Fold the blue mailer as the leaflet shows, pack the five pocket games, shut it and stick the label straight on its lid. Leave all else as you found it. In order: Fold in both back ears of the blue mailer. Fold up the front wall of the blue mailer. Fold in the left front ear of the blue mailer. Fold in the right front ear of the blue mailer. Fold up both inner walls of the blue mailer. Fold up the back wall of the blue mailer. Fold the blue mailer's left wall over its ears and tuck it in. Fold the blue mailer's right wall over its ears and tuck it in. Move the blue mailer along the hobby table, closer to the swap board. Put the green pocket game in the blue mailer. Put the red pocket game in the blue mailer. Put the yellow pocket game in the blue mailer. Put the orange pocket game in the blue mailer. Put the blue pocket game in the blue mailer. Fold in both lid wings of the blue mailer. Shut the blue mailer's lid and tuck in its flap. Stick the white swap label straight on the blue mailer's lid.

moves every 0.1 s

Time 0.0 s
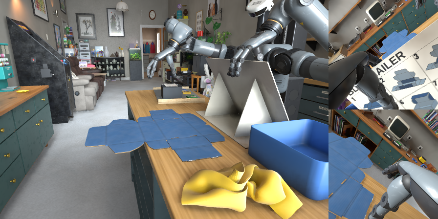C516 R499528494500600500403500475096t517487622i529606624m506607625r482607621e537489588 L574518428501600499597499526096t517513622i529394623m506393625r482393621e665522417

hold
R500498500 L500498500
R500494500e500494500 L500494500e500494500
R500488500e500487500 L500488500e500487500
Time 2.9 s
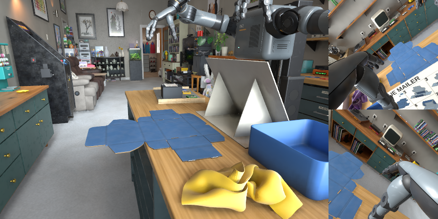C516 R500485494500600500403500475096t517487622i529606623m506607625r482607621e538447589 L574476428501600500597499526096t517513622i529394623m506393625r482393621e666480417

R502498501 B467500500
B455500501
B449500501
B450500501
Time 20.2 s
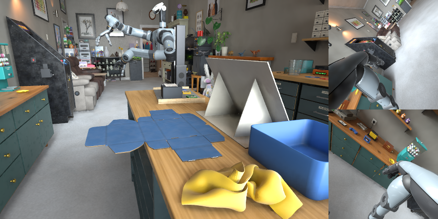C516 R364485738500600500403500477096t517487622i529606623m506607625r482607621e404447831 L403545716467592520544533417096t517513622i529394623m506393625r482393621e513507663

L518495511499511490500e493506503
L517495509500510491500e493505503
L516495507500509492500e494504502
L514495506500508493500e494504502
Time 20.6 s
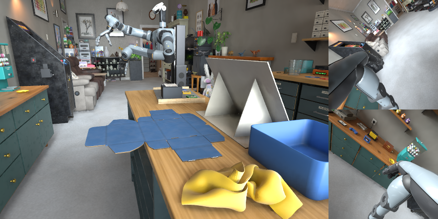C516 R364485738500600500403500477096t517487622i529606623m506607625r482607621e404447831 L411543720483596523534528410096t517513622i529394623m506393625r482393621e510509664

L512495505499508494500e494504502
L511496503499507495500e495503501
L508497502500505497500e497502501
L506497502500503498500e498502501
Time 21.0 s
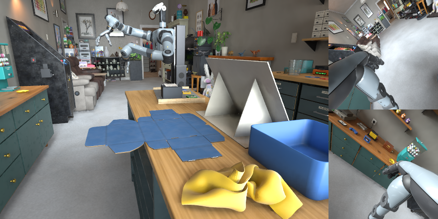C516 R364485738500600500403500477096t517487622i529606623m506607625r482607621e404447831 L416541722492597523527525407096t517513622i529394623m506393625r482393621e508511665

L504498501500502498500
hold
hold
hold
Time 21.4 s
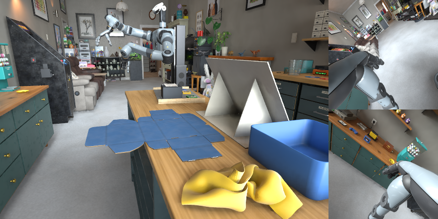C516 R364485738500600500403500477096t517487622i529606623m506607625r482607621e404447831 L417541722494597523526524406096t517513622i529394623m506393625r482393621e508511665

R501500500
R503502498498500498500
R507504494495500495500
R512506491492499493500
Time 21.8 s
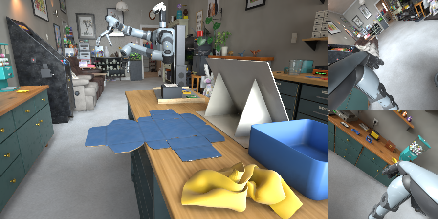C516 R366486736505600495403503477096t517487622i529606623m506607625r482607621e403448831 L417540722494597523526524406096t517513622i529394623m506393625r482393621e508511665

R518507488489499490500e498507504
R522506486487500487500e499507507
R526504483484501483500e498513506
R530502481481501480500e498517509
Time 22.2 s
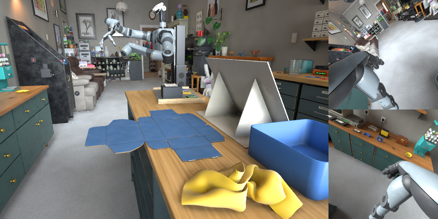C516 R377488728526593474405519475096t517487622i529606623m506607625r482607621e403452834 L417540722494597523526524407096t517513622i529394623m506393625r482393621e508511665

R533497480478502477500e498519510
R534490481477505473500e499520513
R534483482475506469500e500521514
R531474484474508465500e500526514
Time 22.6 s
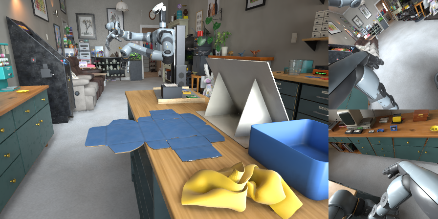C516 R393482718556560442417547469096t517487622i529606623m506607625r482607621e402460839 L417541722494597523526524406096t517513622i529394623m506393625r482393621e508511665

R525466488473510461500e502529516
R517458493473512457500e504528518
R505454500473514453500e505529517
R491451508474515449500e507529519
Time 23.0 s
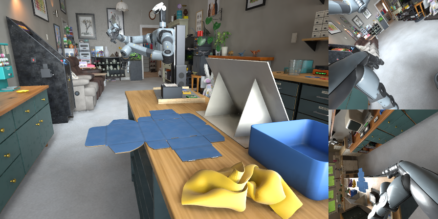C516 R399461716559491420453577457096t517487622i529606623m506607625r482607621e403472846 L417541722494597524526524407096t517513622i529394623m506393625r482393621e508511665

R477453515475515446500e509531519
R465457522476516444500e511531518
R456465527477516443500e513532518
R451476530477515442500e513529515
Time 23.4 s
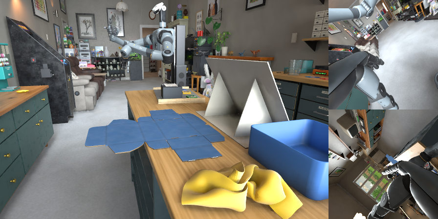C516 R381442726504433426507574434096t517487622i529606623m506607625r482607621e408484854 L417541722494597523526524406096t517513622i529394623m506393625r482393621e508511665

R448491531479514442500e513527512
R448507529482513442500e514528509
R452524527485513442500
R460542525488512442500e515526507
